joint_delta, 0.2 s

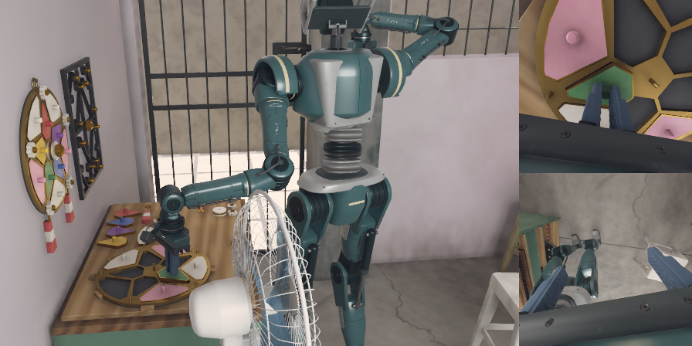R joints -2 113 33 128 -54 97 -132, 284 -304 455, 0 0 -100, 0 -100 0, 110. L joints -49 14 84 79 -127 85 19, -144 631 54, 5 4 -100, 97 22 6, 11. Torso joints 490. Base. Camera -1289 934 753, 84 -42 -34, -45 -89 -1

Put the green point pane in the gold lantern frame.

R500499500500500501500500 L499498500496503497494489 B500500500
